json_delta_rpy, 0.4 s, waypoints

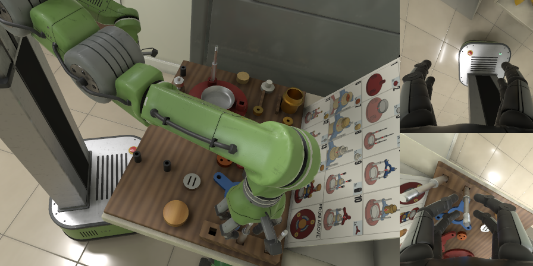R 415 -522 957, -1 0 -100, -100 -5 1, 28, tips 19 -22 147, 18 22 146, -18 21 146, -18 -21 147. L 208 160 696, 0 0 -100, 0 -100 0, 126, tips 18 74 147, 18 -74 147, -18 -74 147, -18 74 147. Base. Camera 265 -697 1526, 14 57 -81, 98 -16 6

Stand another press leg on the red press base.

{"right": {"position": {"x": -0.4, "y": 1.1, "z": -5.1}, "rotation": {"roll": -0.2, "pitch": -0.2, "yaw": 0.0}, "thumb": {"thumb_x": 0.0, "thumb_y": 0.7, "thumb_z": 0.0}, "index": {"index_x": 0.0, "index_y": -0.5, "index_z": 0.0}, "middle": {"middle_x": 0.0, "middle_y": 0.3, "middle_z": 0.1}, "ring": {"ring_x": 0.0, "ring_y": 0.7, "ring_z": -0.6}}, "left": {"position": {"x": -0.1, "y": 0.1, "z": 0.0}, "rotation": {"roll": -0.1, "pitch": -0.1, "yaw": 0.0}}}
